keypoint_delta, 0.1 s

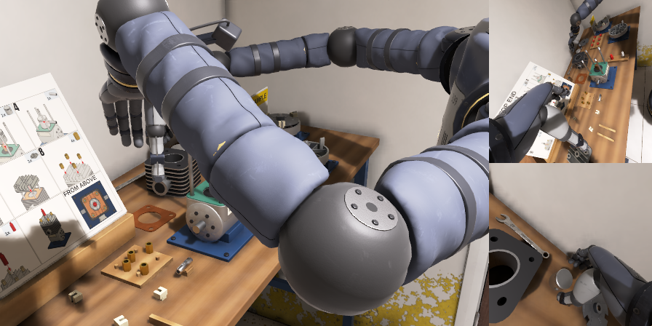R -171 515 1251, 0 100 -1, -92 0 40, 65, tips 15 7 125, 21 87 126, 4 87 125, -13 88 122, -28 89 109. L -127 288 652, 0 100 0, 28 0 -96, 96, tips 15 12 123, 21 -106 124, 4 -106 125, -13 -107 122, -28 -104 102. Base. Camera 1380, -1 42 91, 100 1 0

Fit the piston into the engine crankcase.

R500512500496500502504500498t500500500i500500500m500500500r500500500 L500500500
